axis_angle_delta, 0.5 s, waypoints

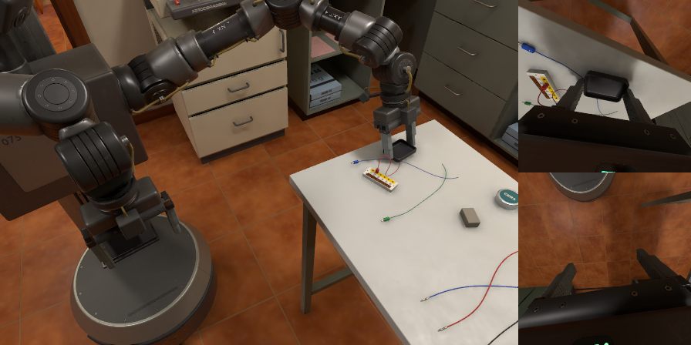R 480 77 149, 0 0 -100, 0 100 0, 110. L 486 726 20, 34 0 -94, -2 100 0, 69. Camera 899 96 672, -61 32 -72, 53 84 -7

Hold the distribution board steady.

right position: 0.0 0.0 0.0
left position: 1.6 3.2 1.3; rotation: 0.02 0.04 1.00 10.0; gripper: 6.3
